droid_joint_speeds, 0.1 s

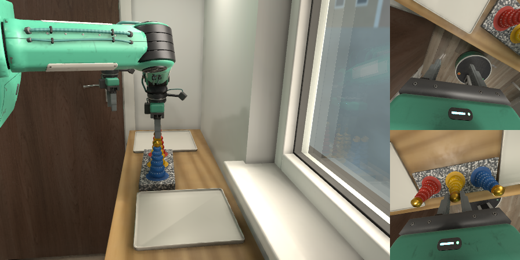R joints 91 -7 -109 72 -84 71 92, 563 164 149, 1 1 -100, -24 -97 -1, 25. L joints 67 82 -76 125 82 -84 -133, 430 415 202, 0 0 -100, 9 -100 0, 70. Torso joints 697. Base. Camera 304 -922 516, 33 89 -30, 94 -34 2

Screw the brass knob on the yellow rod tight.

[0.03, -0.03, -0.04, -0.03, 0.06, -0.03, 1.85, 0.85, 0.00, 0.00, 0.00, 0.00, 0.00, 0.00, 0.00, 0.37, 0.000, 0.000, 0.000, 0.00]
